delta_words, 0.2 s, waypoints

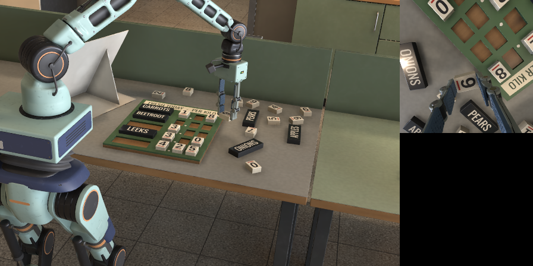R 138 770 1715, 1 100 -2, -74 2 67, 43. Base. Camera 850, 3 45 89, 100 -6 0

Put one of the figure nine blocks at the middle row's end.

R left 18 up 7 near 14 tipnear 1 cw 15 tipleft 1 close 9 B500500500
